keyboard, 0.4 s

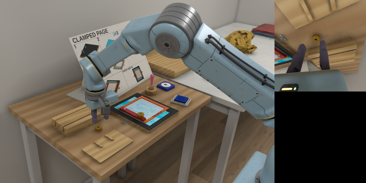R -116 525 788, -1 100 0, -77 -1 -64, 36. Camera 1383, 2 46 89, 100 -5 0

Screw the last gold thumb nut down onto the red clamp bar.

> a3 f3 s1 q15
